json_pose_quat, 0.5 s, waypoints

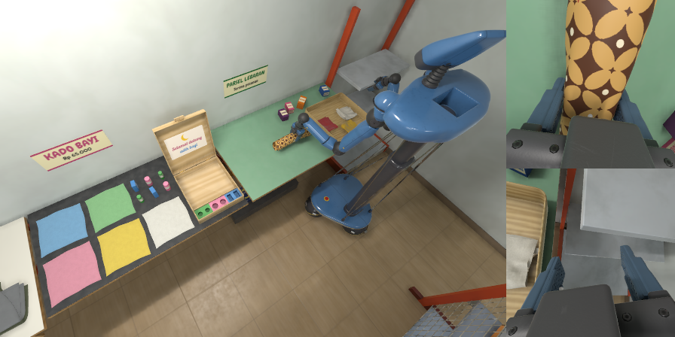R 468 -366 1086, 62 -17 -77, 21 -91 37, 74. L 475 377 908, 14 0 -99, 99 0 14, 62. Base. Camera -338 1358 2323, 43 -33 -84, -54 -84 5
{"right": {"position": [0.468, -0.366, 1.086], "rotation": [0.146, 0.926, 0.159, 0.308], "gripper": 0.074}, "left": {"position": [0.475, 0.377, 0.908], "rotation": [0.052, 0.706, 0.704, 0.050], "gripper": 0.062}, "base": [0.000, 0.000, 0.000]}

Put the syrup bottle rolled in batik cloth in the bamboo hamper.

{"right": {"position": [0.467, -0.368, 1.086], "rotation": [0.148, 0.925, 0.162, 0.310]}, "left": {"position": [0.479, 0.374, 0.953], "rotation": [0.079, 0.704, 0.702, 0.079], "gripper": 0.056}, "base": [-0.001, 0.000, 0.000]}
